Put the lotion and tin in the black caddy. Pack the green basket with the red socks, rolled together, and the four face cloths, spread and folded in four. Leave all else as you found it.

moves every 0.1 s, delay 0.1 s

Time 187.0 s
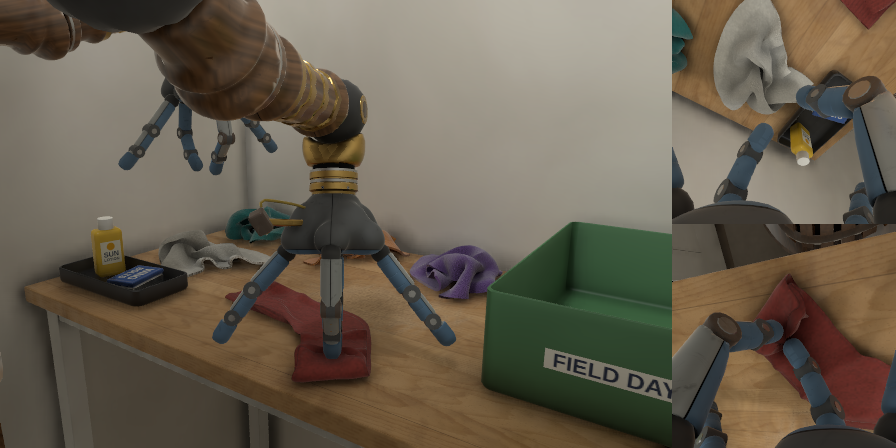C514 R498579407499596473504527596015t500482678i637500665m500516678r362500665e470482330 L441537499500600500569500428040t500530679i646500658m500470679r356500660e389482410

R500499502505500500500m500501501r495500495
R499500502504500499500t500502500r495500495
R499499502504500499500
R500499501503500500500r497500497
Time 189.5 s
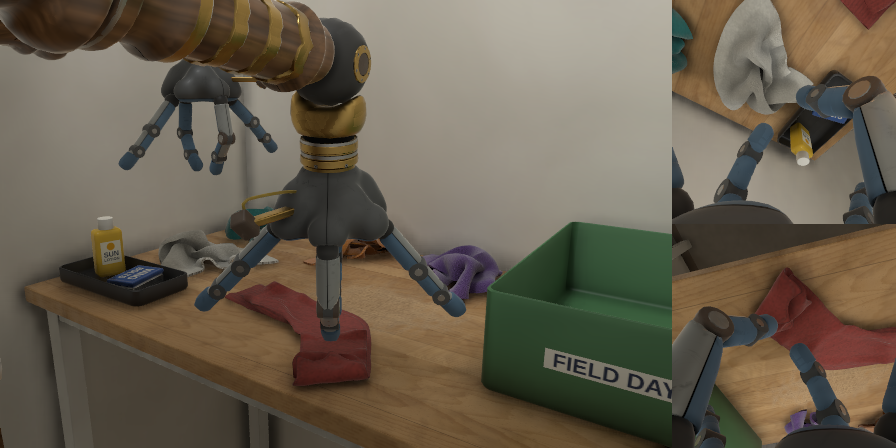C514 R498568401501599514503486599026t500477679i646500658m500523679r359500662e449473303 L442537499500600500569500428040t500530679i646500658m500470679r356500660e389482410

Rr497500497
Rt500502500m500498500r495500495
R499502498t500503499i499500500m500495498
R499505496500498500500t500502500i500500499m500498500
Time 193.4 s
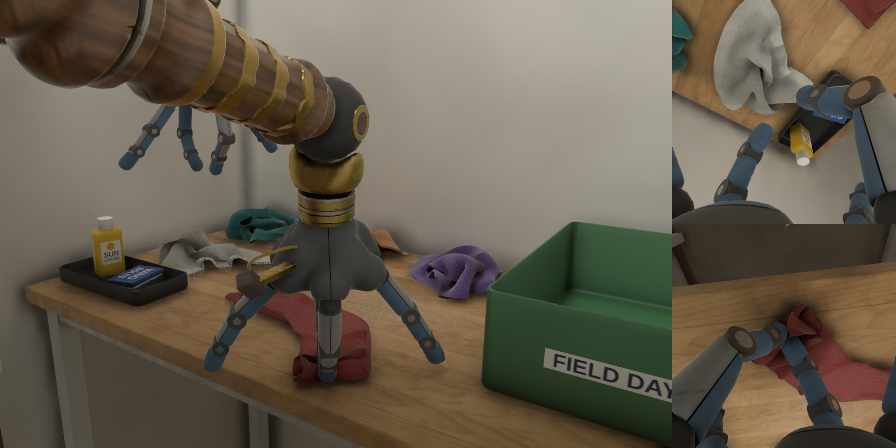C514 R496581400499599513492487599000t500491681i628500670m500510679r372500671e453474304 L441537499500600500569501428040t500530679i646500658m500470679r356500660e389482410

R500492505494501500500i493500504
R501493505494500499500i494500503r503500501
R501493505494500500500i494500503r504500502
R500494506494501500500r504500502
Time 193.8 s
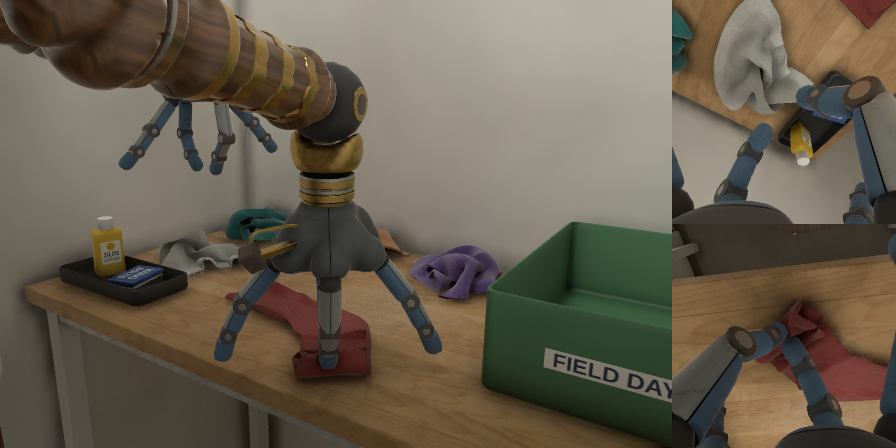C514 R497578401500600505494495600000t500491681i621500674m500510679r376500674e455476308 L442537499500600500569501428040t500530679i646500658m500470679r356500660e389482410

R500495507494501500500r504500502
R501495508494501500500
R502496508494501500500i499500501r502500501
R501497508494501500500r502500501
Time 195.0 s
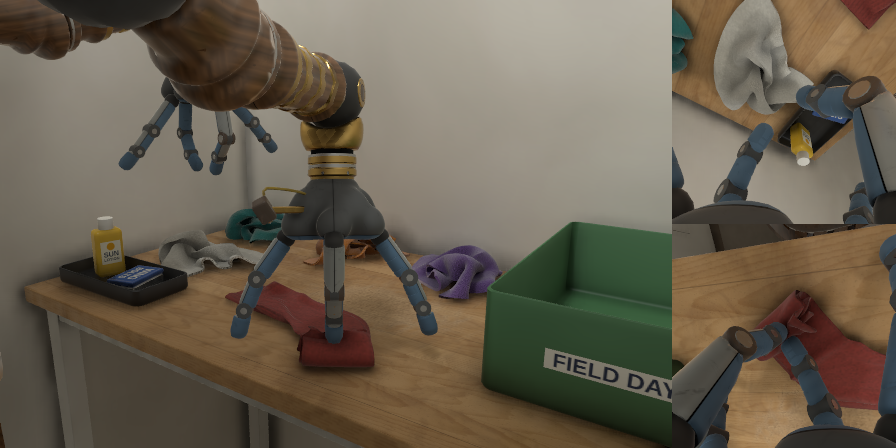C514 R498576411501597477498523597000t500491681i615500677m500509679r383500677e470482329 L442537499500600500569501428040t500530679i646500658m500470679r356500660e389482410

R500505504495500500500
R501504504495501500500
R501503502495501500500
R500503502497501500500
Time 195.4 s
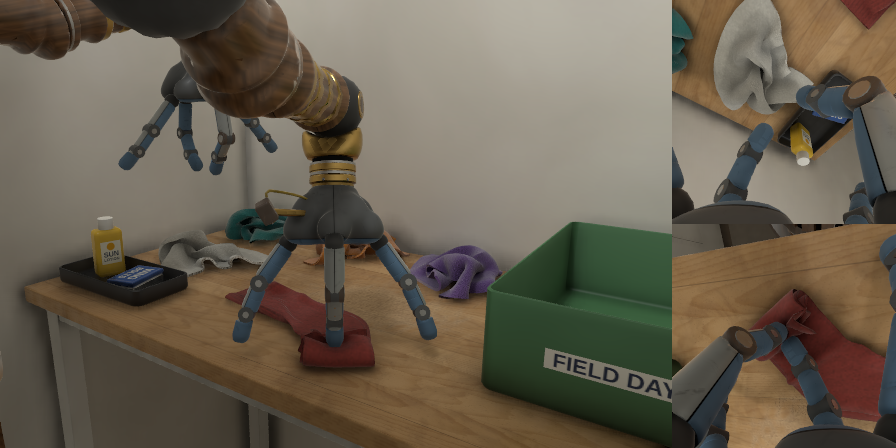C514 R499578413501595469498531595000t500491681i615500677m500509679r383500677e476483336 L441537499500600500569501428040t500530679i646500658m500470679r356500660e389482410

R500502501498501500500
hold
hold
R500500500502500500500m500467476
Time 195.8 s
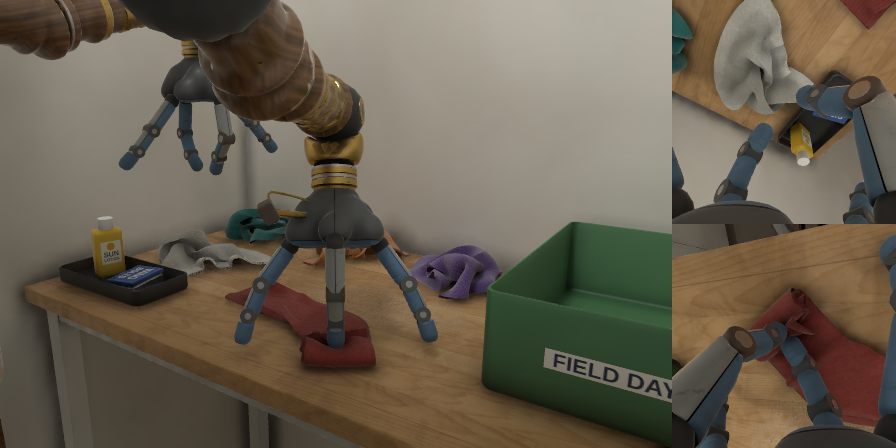C514 R499579414501594466499534594000t500491681i615500677m500509679r383500677e478483340 L442538499500600500569500428040t500530679i646500658m500470679r356500660e389482410

R500500502504500500500t500518487i508500496m500477484r493500496
R499499502504500500500t500498496i519500489m500498495r480500488
R500499502505500500500t500488499i523500486m500514500r480500488
R500499503505500500500t500482501i519500487m500517502r484500489
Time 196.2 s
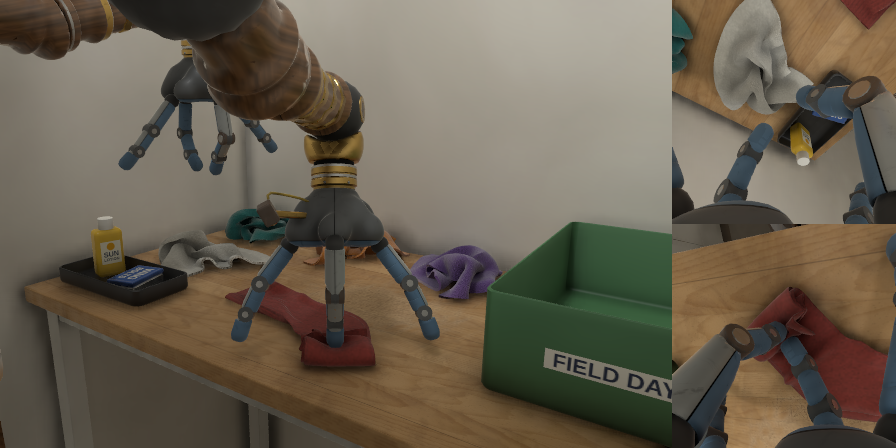C514 R499579415501595470499530595000t500489680i624500673m500509677r375500673e477483338 L441537499500600500569500428040t500530679i646500658m500470679r356500660e389482410

R500500502505500500500t500486500i513500490m500517503r487500490
R500500502505499500500t500495499i508500493m500507501
R499499502505499500500t500501499m500501500
R499499502504500500500
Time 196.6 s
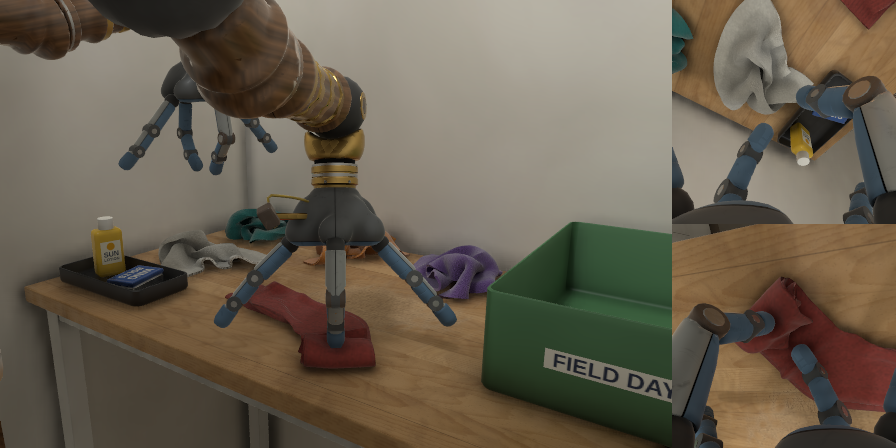C514 R499579416500597477499523597032t500474679i644500659m500526679r356500659e474483335 L441537499500600500569500428040t500530679i646500658m500470679r356500660e389482410

R500500502504501500500
R500500501503500500500
hold
hold
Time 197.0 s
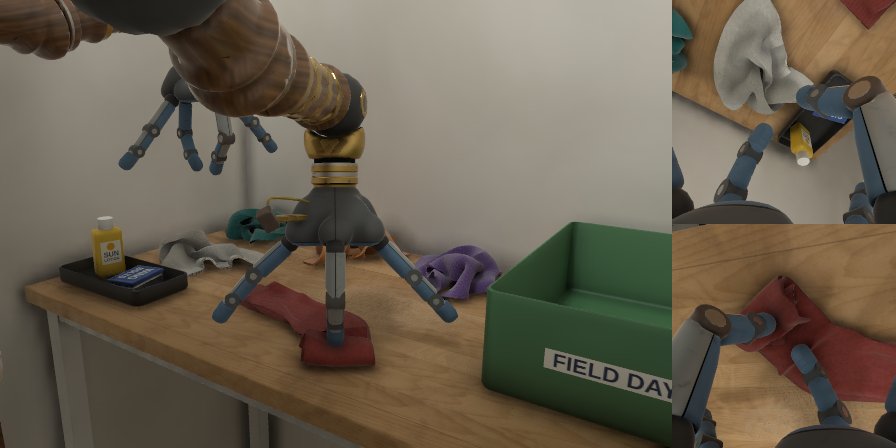C514 R499579418500598482499518598030t500475679i646500657m500525679r354500658e473483333 L441537499500600500569500428040t500530679i646500658m500470679r356500660e389482410

R500495499
R500491499
R500487499
R499485497501500500500
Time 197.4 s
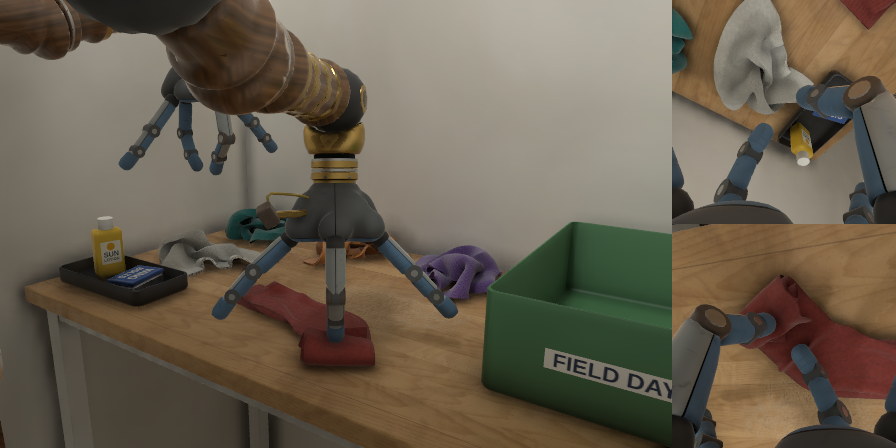C514 R499577418500598482499518598030t500475679i646500657m500525679r354500658e472483332 L442537499500600500569500428040t500530679i646500658m500470679r356500660e389482410

R499486493504500500500
R500488488506500500500
R500491485508500500500
R499494482509500500500
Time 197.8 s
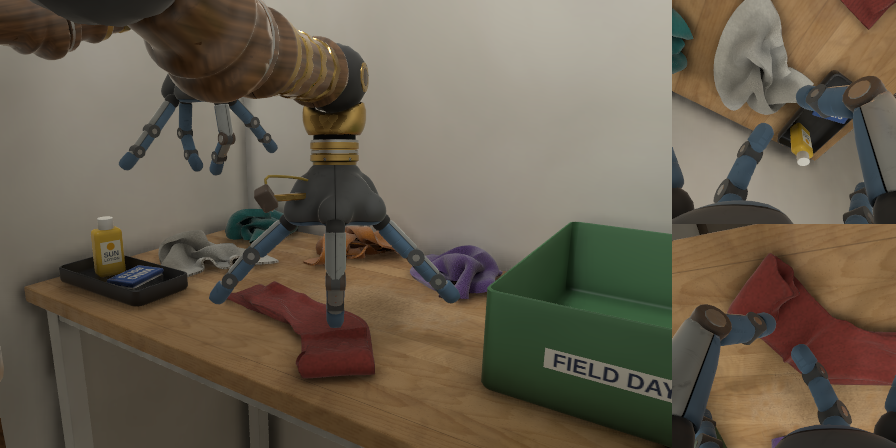C514 R499572416500599486498514599030t500475679i646500657m500525679r354500658e468482326 L442538499500600500569500428040t500530679i646500658m500470679r356500660e389482410

R499495481510500500500e473491471
R500495482510500499500
R501495483509501499500
R500496485509500500500
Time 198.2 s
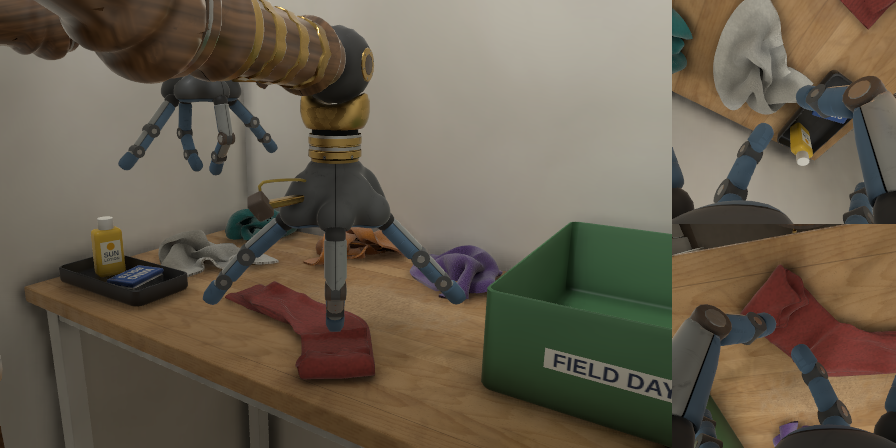C514 R499569409500600501498499600030t500475679i646500657m500525679r354500658e457478313 L441537499500600500569500428040t500530679i646500658m500470679r356500660e389482410

R500497488507500500500
R500497491505500500500
R500498495
hold
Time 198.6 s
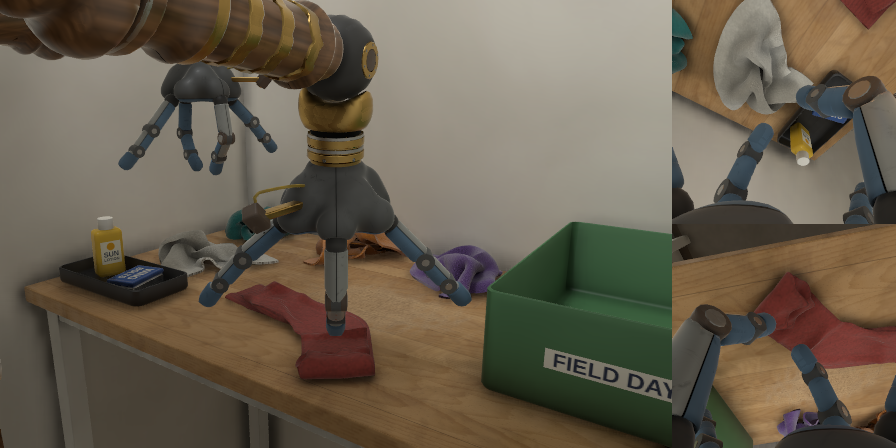C514 R499567403500599513499487599030t500475679i646500657m500525679r354500658e451474305 L441537499500600500569500428040t500530679i646500658m500470679r356500660e389482410

hold
R499502498
R499505496501500500500
R498508495502499500500
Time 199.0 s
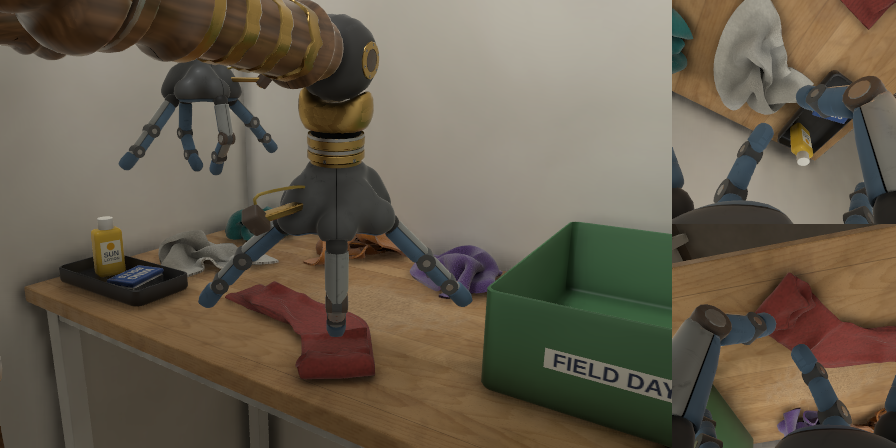C514 R499567403500599514499486599030t500475679i646500657m500525679r354500658e450473304 L442538499500600500569500428040t500530679i646500658m500470679r356500660e389482410

R498510494503499500500
R498512493504498499500
R498513492504498500500
R498514493
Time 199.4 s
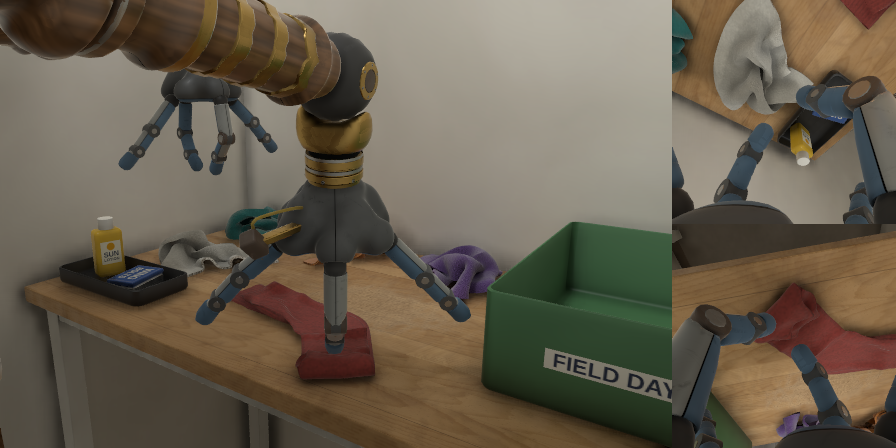C514 R498571401500599517497483599030t500475679i646500657m500525679r354500658e449472301 L442537499500600500569500428040t500530679i646500658m500470679r356500660e389482410

R499514496502500500500
R500514498
R500512498
R500509499
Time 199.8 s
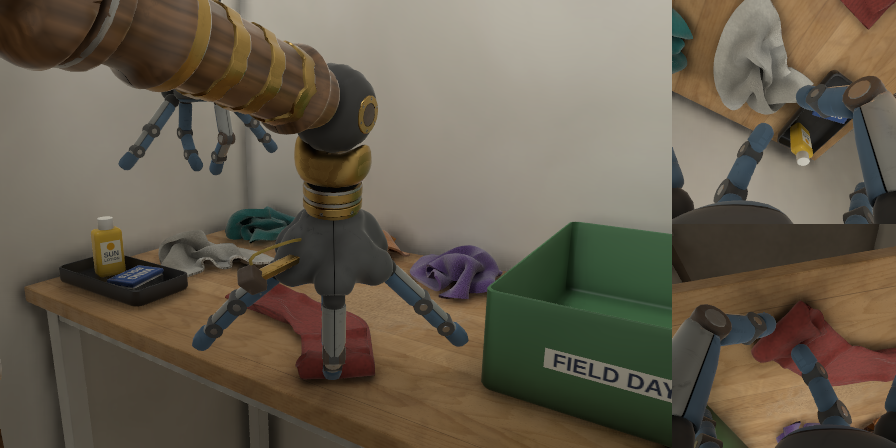C514 R498579399499598520496480598030t500475679i646500657m500525679r354500658e450472301 L442537499500600500569501428040t500530679i646500658m500470679r356500660e389482410

R499506499
R499503499
hold
hold
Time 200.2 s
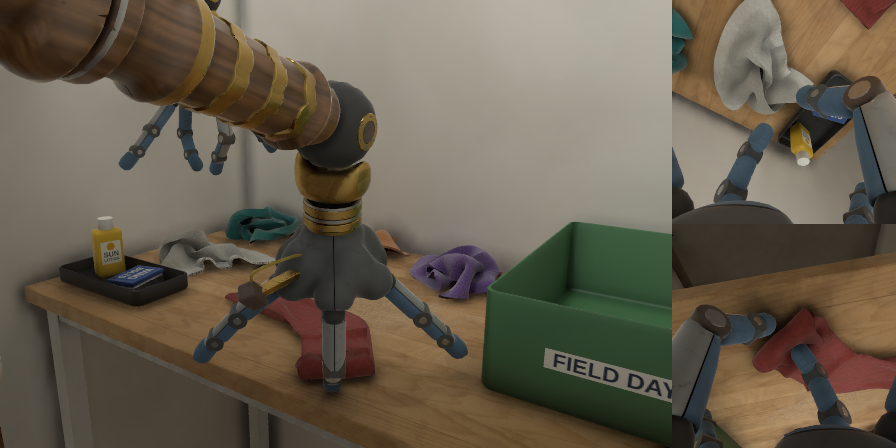C514 R498582399499598520496480598030t500475679i646500657m500525679r354500658e450472301 L442537499500600500569501428040t500530679i646500658m500470679r356500660e389482410

R500500500t500505500m500496500
R500500501
Rt500505500m500496500
R499500501t500505500m500495500
R499500501t500505500m500495500
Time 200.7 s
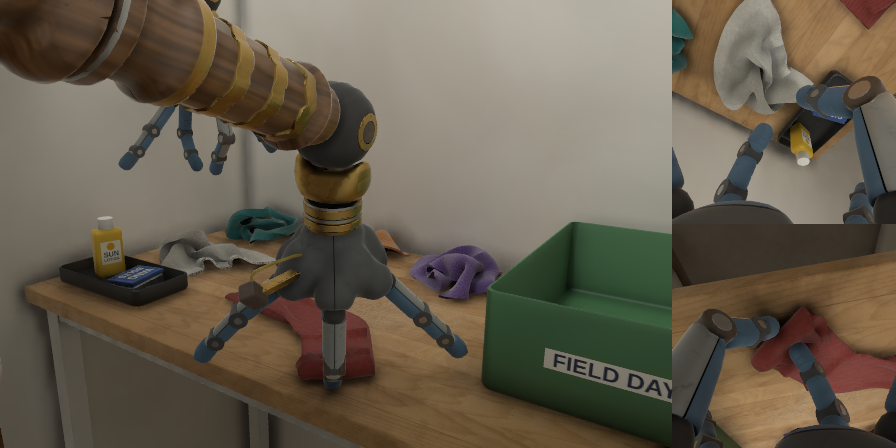C514 R498582399499598520496479598022t500480679i646500657m500522679r354500658e450473301 L442537499500600500569501428040t500530679i646500658m500470679r356500660e389482410

R500500501t500505500m500495500
R500501501t500505500m500495500
R500501501t500505500m500494500
R500500501t500505500m500494500
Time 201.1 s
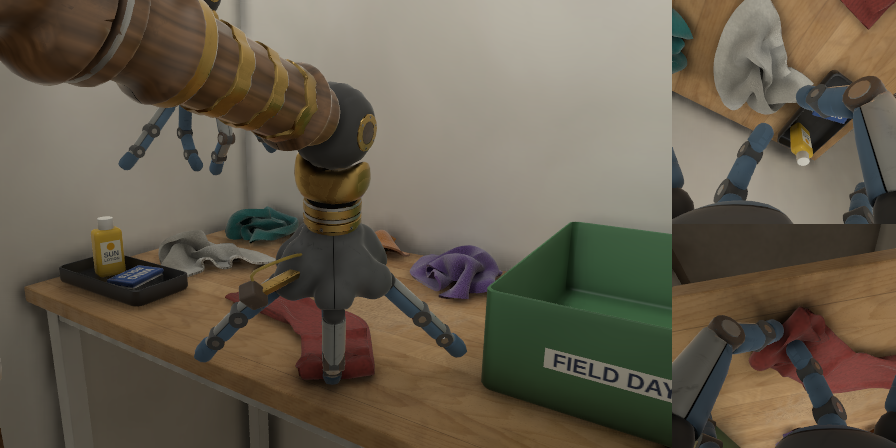C514 R498582400499598521496479598011t500486679i646500657m500516679r354500658e451473302 L441537499500600500569500428040t500530679i646500658m500470679r356500660e389482410

R499501501t500506499m500493499
Rt500506500m500493499
Rt500507499m500498499
Rt500508496i499500501m500490495
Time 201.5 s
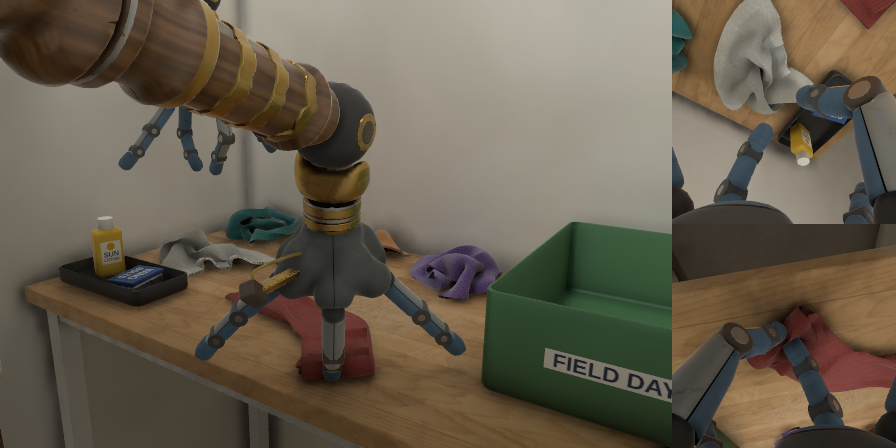C514 R498582401499598521496479598003t500490681i646500657m500512681r354500658e451473302 L441537499500600500569500428040t500530679i646500658m500470679r356500660e389482410

Rt500517489i496500504m500475485r503500503
Rt500524483i493500506m500464475r507500506
Rt500526482i492500506m500462473r508500507
Ri492500506r508500506
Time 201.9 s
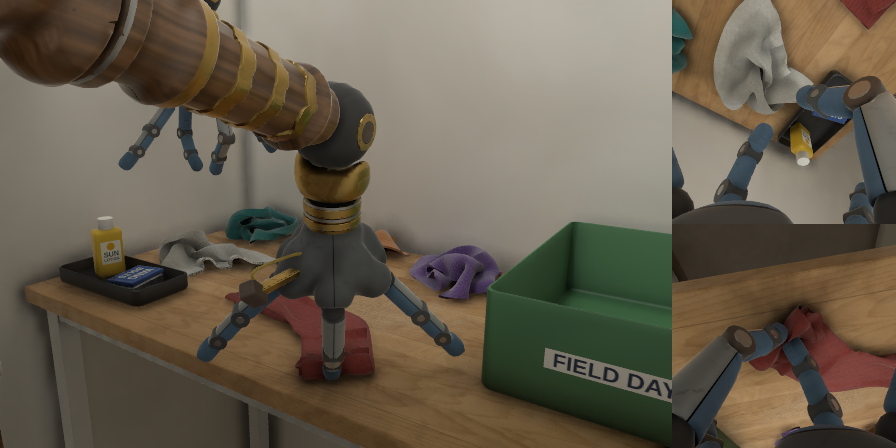C514 R498582401499598521496479598000t500491680i643500660m501511680r357500660e451473302 L441537499500600500569500428040t500530679i646500658m500470679r356500660e389482410

Ri492500506r508500506
R500501499498499500500i492500505r508500506
R500499500497499500500i492500505r508500505
R500498501496500500500i492500505
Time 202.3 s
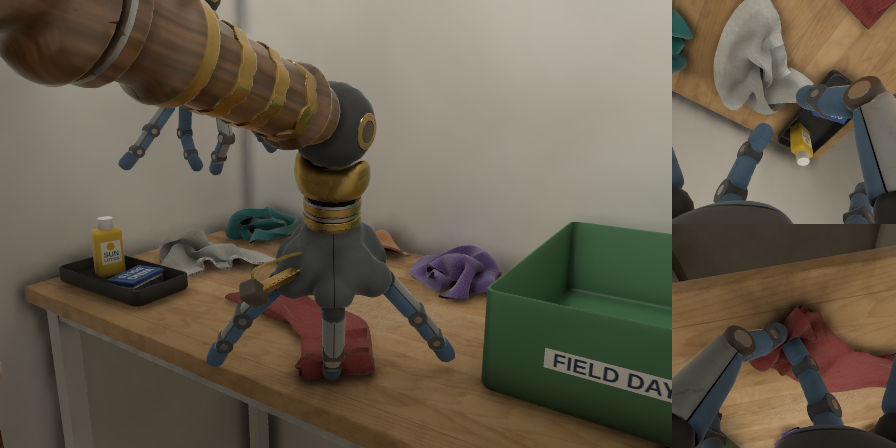C514 R498582401499598520495480598000t500491680i632500668m501511680r367500668e451473303 L441537499500600500569500428040t500530679i646500658m500470679r356500660e389482410

R500497501494500499500i492500505
R500495501493500499500i491500505r505500503
R500494502493500500500i491500504r507500504
R500494503493500500500i493500503r506500503
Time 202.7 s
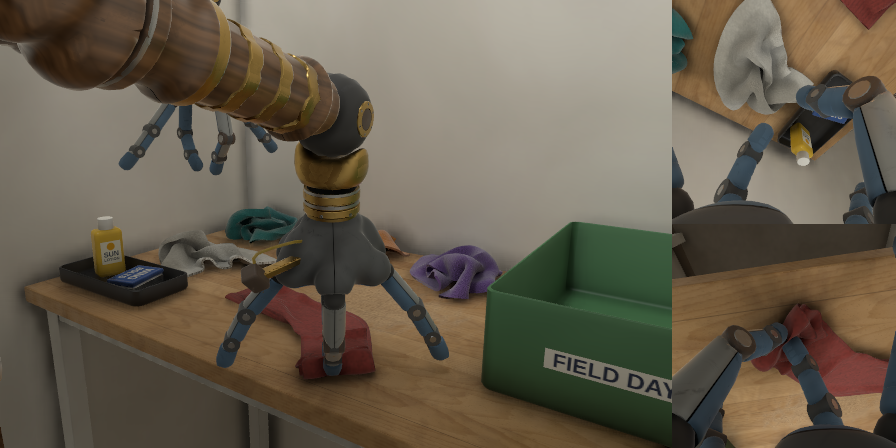C514 R498580401500599512495488599000t500491680i622500674m501511680r374500672e453475306 L442537499500600500569501428040t500530679i646500658m500470679r356500660e389482410

R501494502493500500500
R501493502493500500500r502500501
R500494502492500500500r503500501
R500494503493500500500
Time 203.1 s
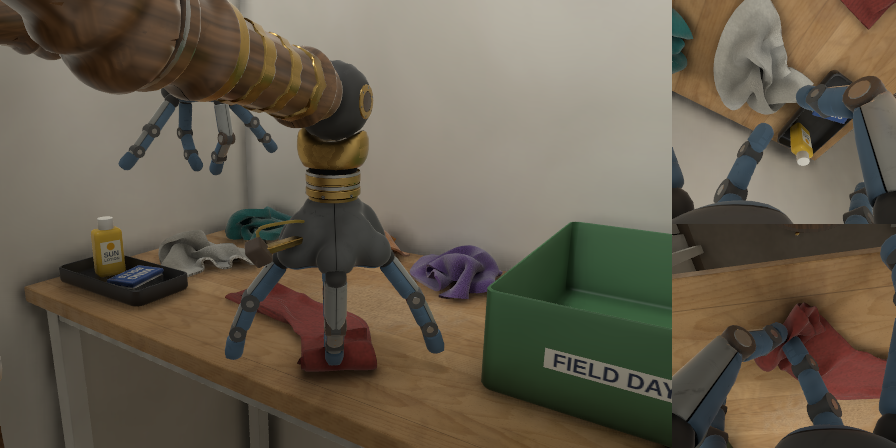C514 R498578402500600502495498600000t500491680i616500677m501511680r380500675e456477310 L442537499500600500569501428040t500530679i646500658m500470679r356500660e389482410

R500494503493500500500r503500501
R500496503493500500500r502500501
R500497503492500499500t500527482
R500497504492500499500
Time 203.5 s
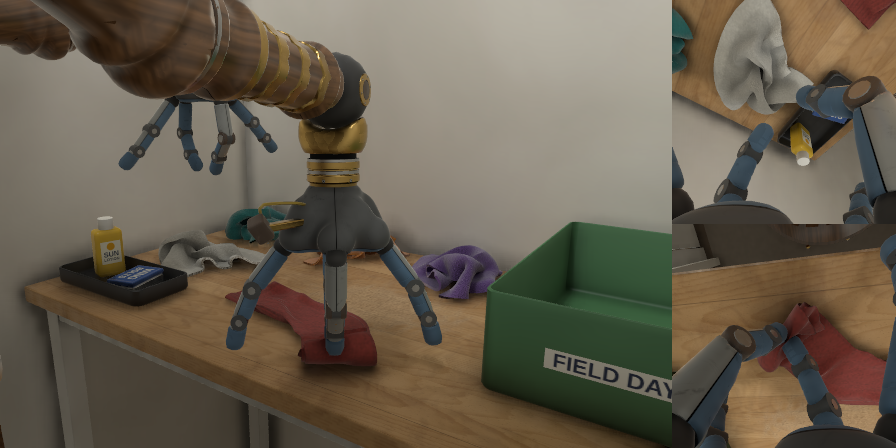C514 R498575403500600491495509599000t500491680i616500677m501510680r384500677e460479316 L441537499500600500569501428040t500530679i646500658m500470679r356500660e389482410

R500498504493500500500
R500499504493500500500
R500499504493500500500
R500498504493500500500
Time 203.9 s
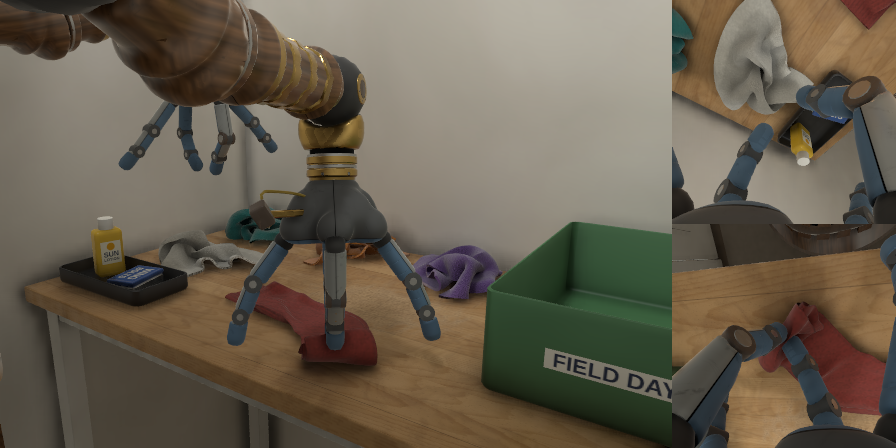C514 R499575405502598480496520598000t500491680i616500677m501510680r385500677e466481323 L442537499500600500569501428040t500530679i646500658m500470679r356500660e389482410

R500498504493500500500
R500498505493500500500
R499498505493500500500
R500498504493500500500
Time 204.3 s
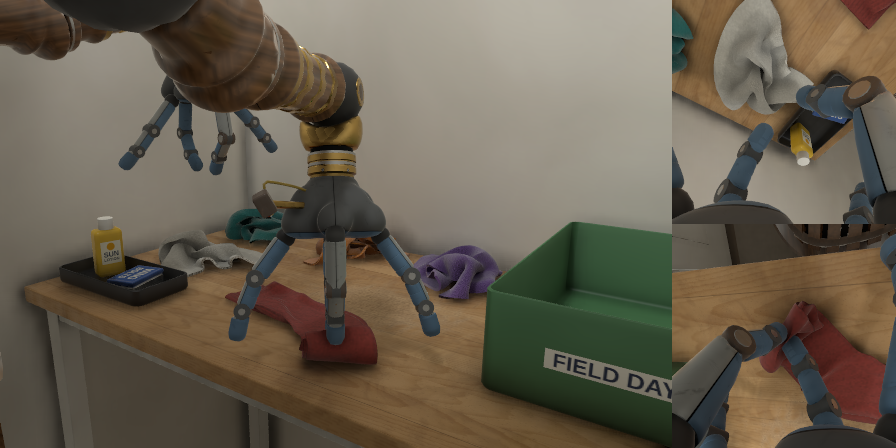C514 R499574407502595469496531595000t500491681i616500677m501510680r385500677e471483331 L442537499500600500569501428040t500530679i646500658m500470679r356500660e389482410

R500499504493500500500
R500499504493500500500
R500498504493500500500
R500498504494500500500
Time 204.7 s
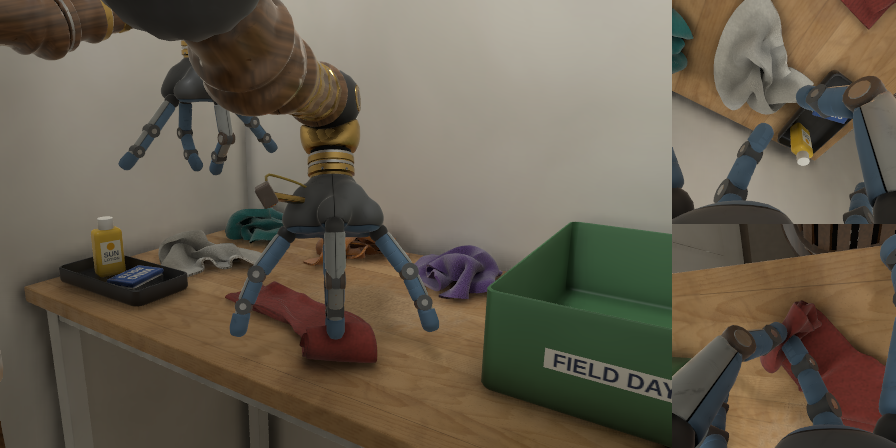C514 R499573409503592460496540592000t500491681i616500677m501510680r385500677e477483339 L441537499500600500569501428040t500530679i646500658m500470679r356500660e389482410

R500499503494500500500
R500499502495500500500
R500498502497500500500
hold
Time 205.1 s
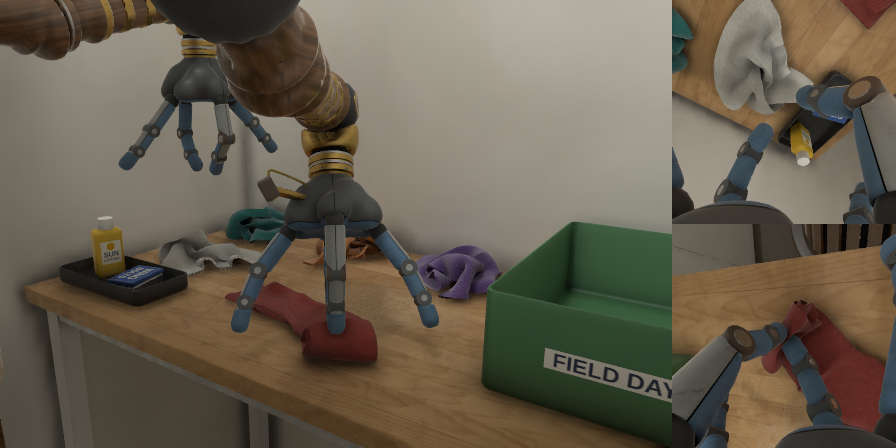C514 R499573410503587451496549587000t500491681i616500677m501510680r385500677e482483346 L441537499500600500569501428040t500530679i646500658m500470679r356500660e389482410

hold
hold
hold
hold
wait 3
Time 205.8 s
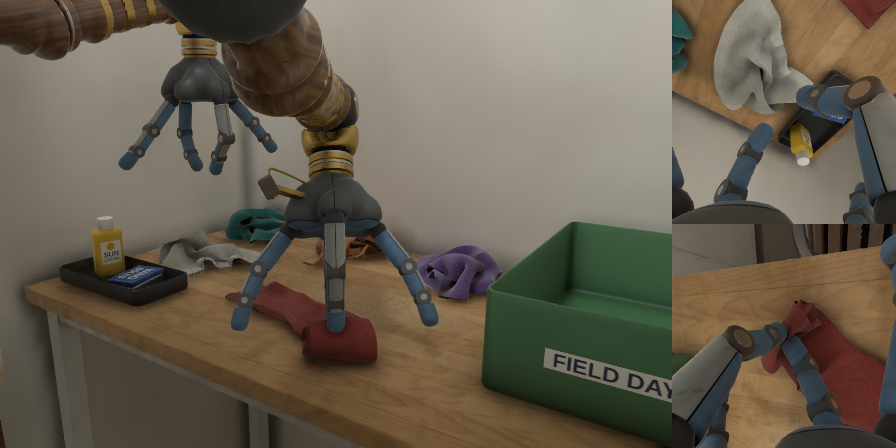C514 R499573411503587450496550586000t500491681i616500677m501510680r385500677e482483347 L441538499500600500569500428040t500530679i646500658m500470679r356500660e389482410

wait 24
R500500500499500500500
R500501502497500500500
R500501504496500500500
R500501505496500500500
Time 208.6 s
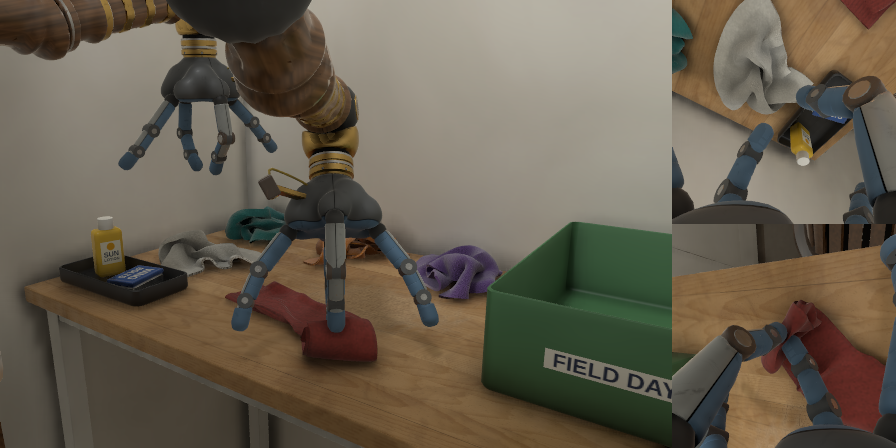C514 R499573411503585448496552585000t500491681i616500677m501510680r385500677e484483349 L441537499500600500569501428040t500530679i646500658m500470679r356500660e389482410

R499501506495500500500
R499501506494500500500
R500502506494500500500
R500502506494501500500
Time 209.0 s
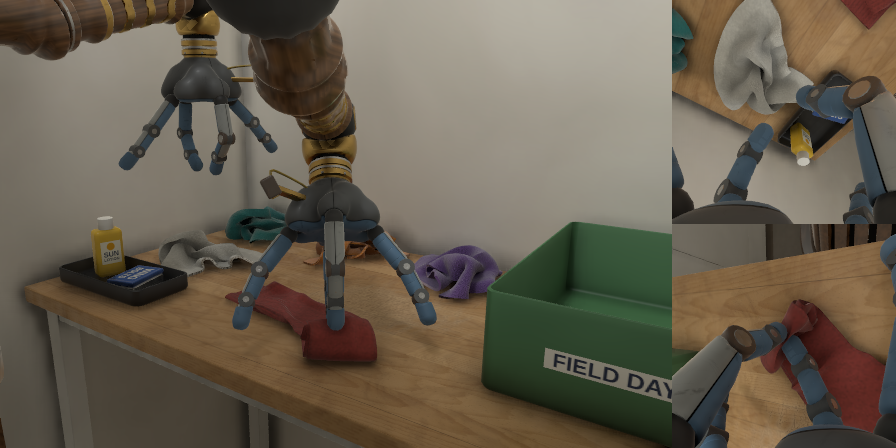C514 R499574414503581441496559581000t500491681i616500677m501510680r385500677e488481357 L442537499500600500569501428040t500530679i646500658m500470679r356500660e389482410

R501503506494501500500
R500505506495500500500
R500506506495500500500
R500505505495500500500
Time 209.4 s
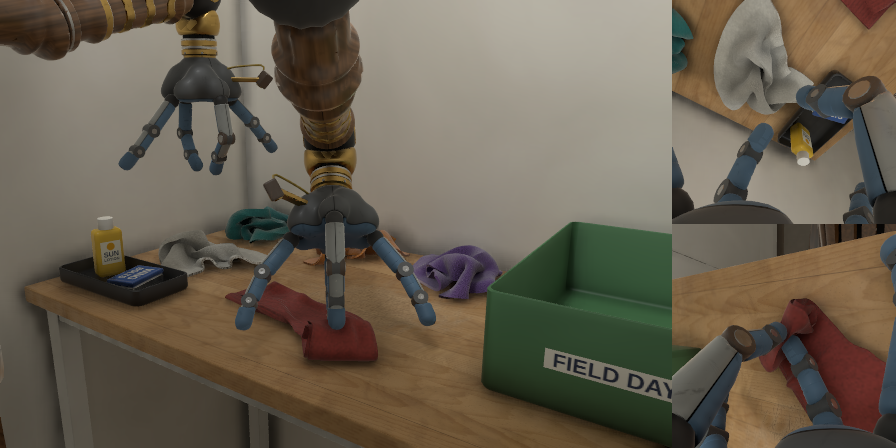C514 R499575416504575434497566575000t500490681i616500677m501509679r385500677e493478369 L442538499500600500569501428040t500530679i646500658m500470679r356500660e389482410

R500503504497500500500
R500502502498500500500
R500501500
hold
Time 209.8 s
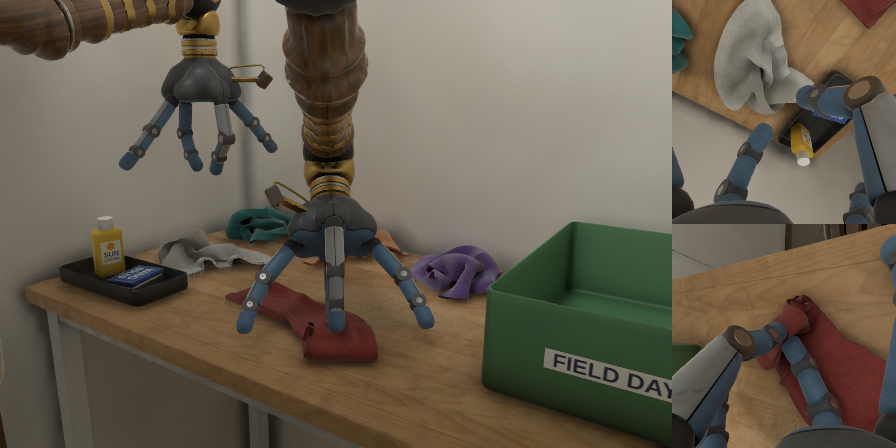C514 R499577418504570429497571570000t500490681i616500677m501509679r385500677e495475378 L441538499500600500569501428040t500530679i646500658m500470679r356500660e389482409

hold
hold
hold
hold
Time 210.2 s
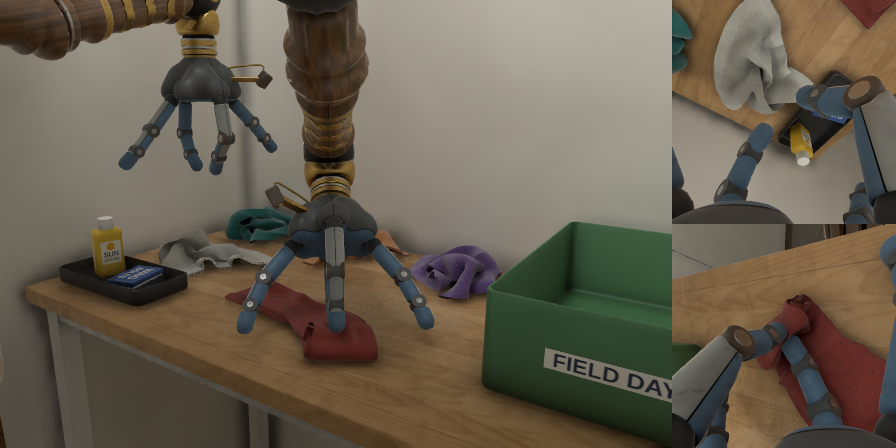C514 R499577419504570429497571570000t500490681i616500677m501509679r385500677e495475379 L441537499500600500569500428040t500530679i646500658m500470679r356500660e389482409

R500499499t500519487i508500497m499475482r492500496
R500498500t500502495i520500489m499494493r483500491
Rt500492498i526500483m499508499r472500482
Rt500492498i521500485m499510500
R500498499t500492500m499511502
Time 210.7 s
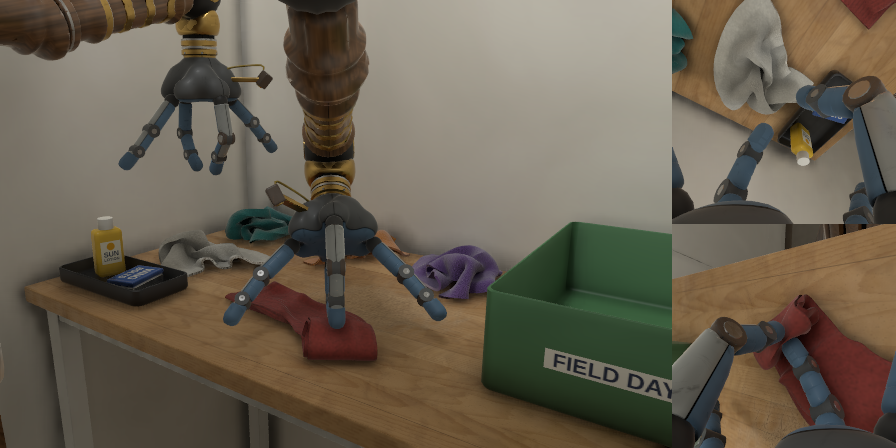C514 R499577419504570429497571570003t500487679i634500667m500510677r367500668e495475379 L441537499500600500569500428040t500530679i646500658m500470679r356500660e389482410

Rt500497500i505500496m500505501r495500496
R500498499
Rm500499500
Rr498500498
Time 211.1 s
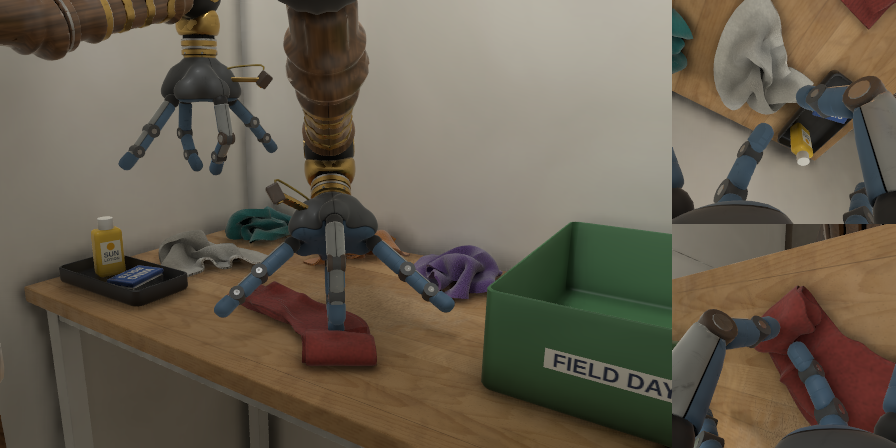C514 R499576419504570429497571570019t500481678i646500658m500520679r356500659e495475378 L441537499500600500569500428040t500530679i646500658m500470679r356500660e389482410

hold
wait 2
R499496502502500500500t500495500m500506500
R499492506503500500500
R500488508505500501500
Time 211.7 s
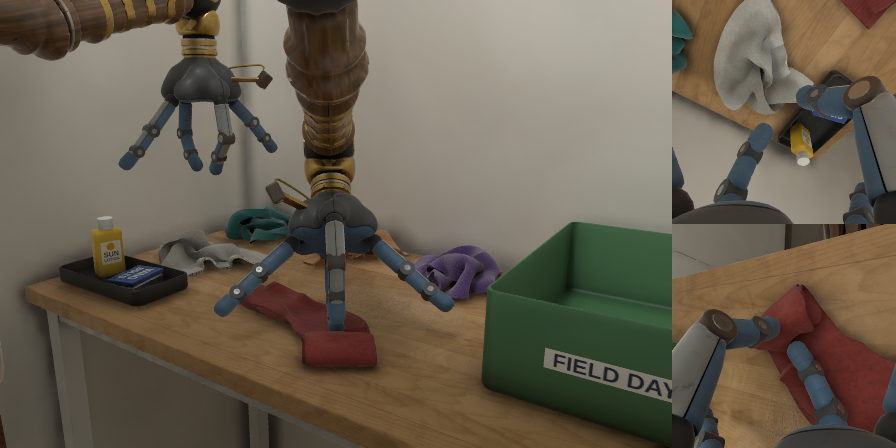C514 R499576420504571430497570571020t500480678i646500658m500520678r356500659e495475378 L441538499500600500569500428040t500530679i646500658m500470679r356500660e389482410

R500486509507500501500
R499488505509500500500
R500491499510500500500
R500493494511500500500
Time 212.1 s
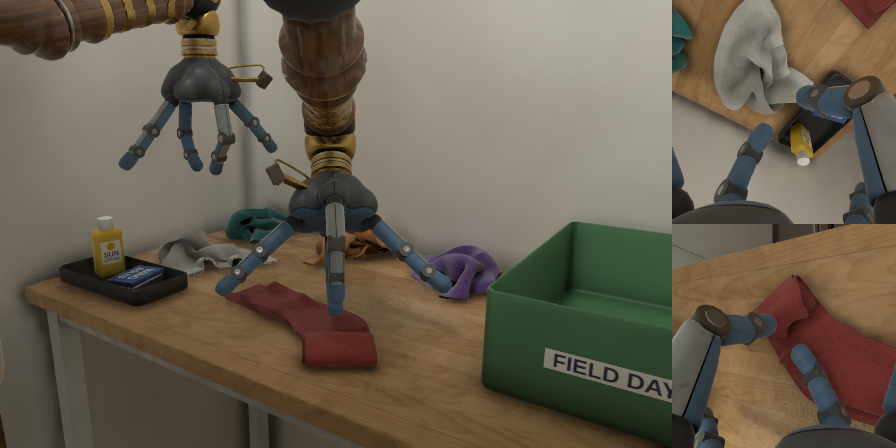C514 R499571424503578438496562578029t500476678i646500658m500525679r356500659e494478370 L441538499500600500569500428040t500530679i646500658m500470679r356500660e389482410

R500493492511500500500
R500493491511500500500
R500494491512500500500
R500496491512500500500
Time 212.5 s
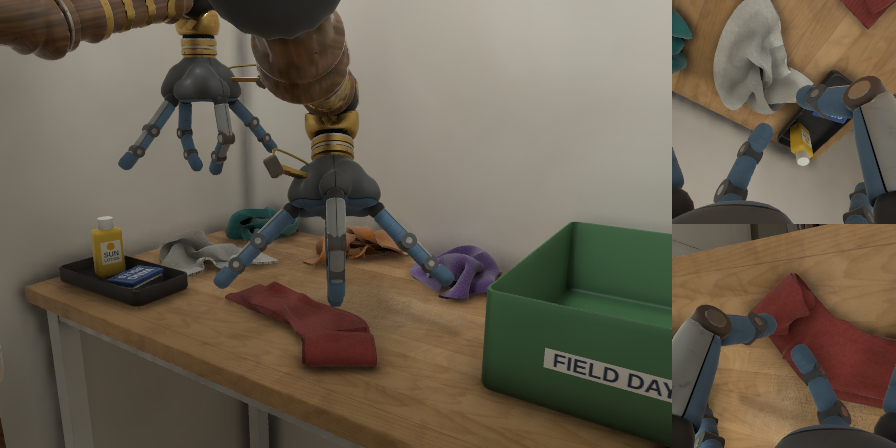C514 R499568422502588452496548588029t500476678i646500658m500525679r356500659e487482354 L441537499500600500569500428040t500530679i646500658m500470679r356500660e389482410

R500497490511499500500
R500498488511499500500
R500499487512500500500
R500500487512500500500
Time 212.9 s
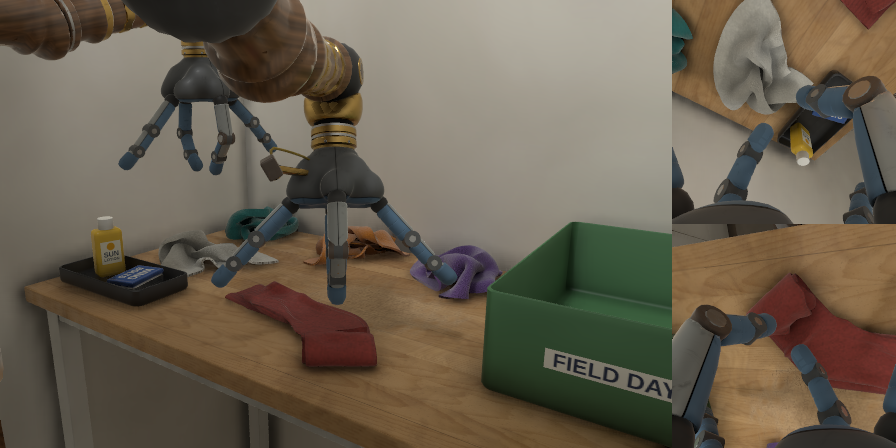C514 R499567418501595469495531595029t500476678i646500658m500525679r356500659e477483339 L441537499500600500569500428040t500530679i646500658m500470679r356500660e389482410

R500500487512500500500e473495472
R500500488512500500500
R500500488512500500500
R500500488512500500500
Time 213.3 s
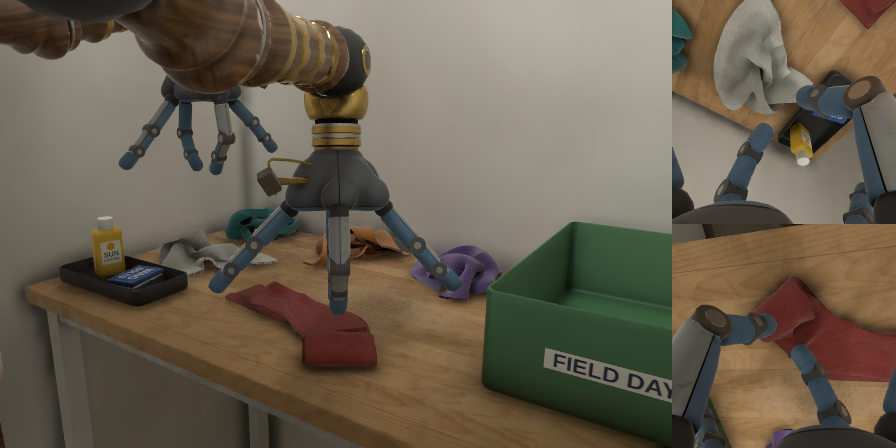C514 R499567414500599488495512599029t500476678i646500658m500525679r356500659e465481325 L441537499500600500569500428040t500530679i646500658m500470679r356500660e389482410

R500499488512500500500
R500499488511500500500e485492474
R500500489509500500500
R500500492508500500500
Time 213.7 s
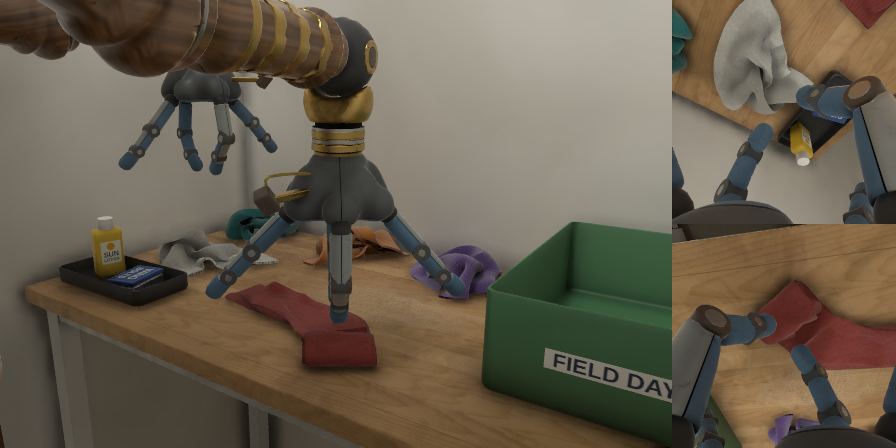C514 R500567409499600505495495600029t500476678i646500658m500525679r356500659e456477313 L441538499500600500569500428040t500530679i646500658m500470679r356500660e389482410

R500500495506500500500
R500500496
hold
hold
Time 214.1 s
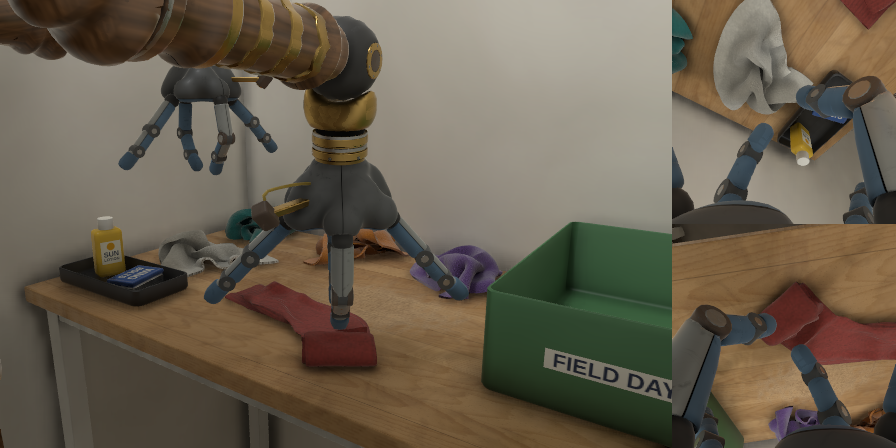C514 R500567407499599513495487599029t500476678i646500658m500525679r356500659e453475308 L441537499500600500569500428040t500530679i646500658m500470679r356500660e389482410

R499501499501501500500 L500497501501500499500e505500498
R498503499 L501494503e507499499
R498505498501501500500 L503490506502500499500
R499506498502501500500 L503487509503500499500
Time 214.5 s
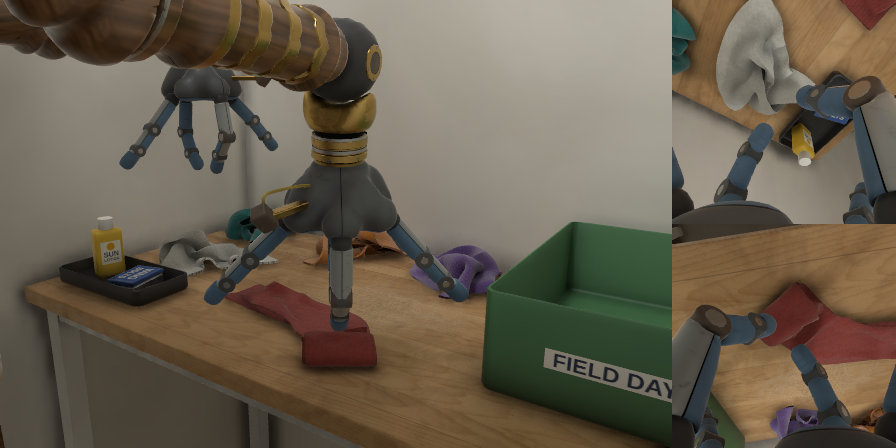C514 R500568407499599514496486599029t500476678i646500658m500525679r356500659e452475307 L442536500501600501569500428040t500530679i646500658m500470679r356500660e390482409

R499507498503501500500 L503486510503500498500
R499508498503501499500 L503485511503500498500
R499508498502501499500 L504484512503500498500
R499508498502501500500 L504484512503500498500
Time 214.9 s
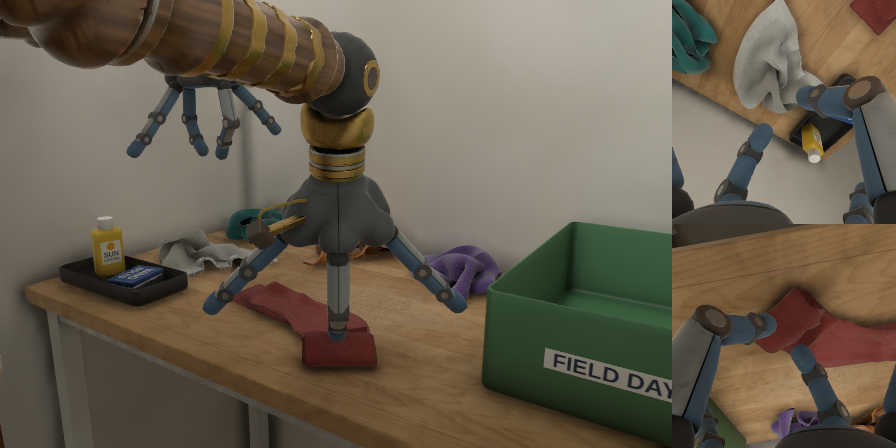C514 R499571407500598518497482598029t500476678i646500658m500525679r356500659e451474306 L444531505503600505569501428040t500530679i646500658m500470679r356500660e394481410

R499508499502501500500 L504484512504500498500
R499508499 L504485511504500499500
R499508499501500500500 L504485511503500499500
R500508499 L504484512503500498500
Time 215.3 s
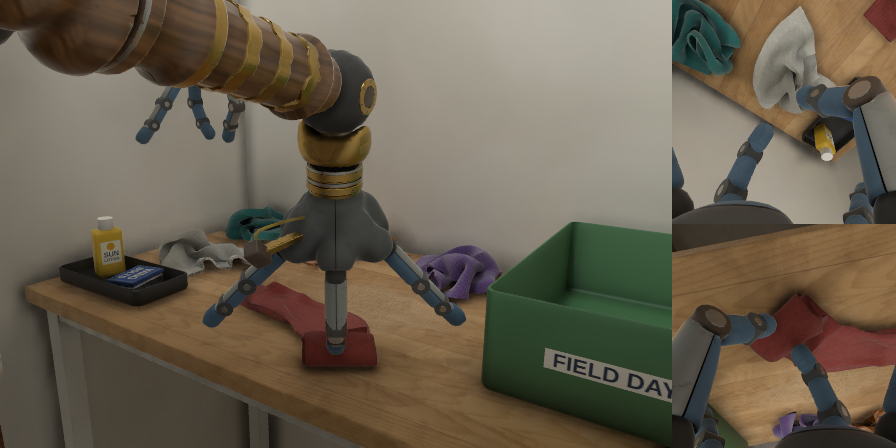C514 R499575407500598520498480598029t500476678i646500658m500525679r356500659e451474306 L446524511506599510569503428040t500530679i646500658m500470679r356500660e400480412

R500508499 L503484512504500498500
R500508499 L504485511504500498500
R499508499 L503486510503500498500
R499506499 L502487509503500499500
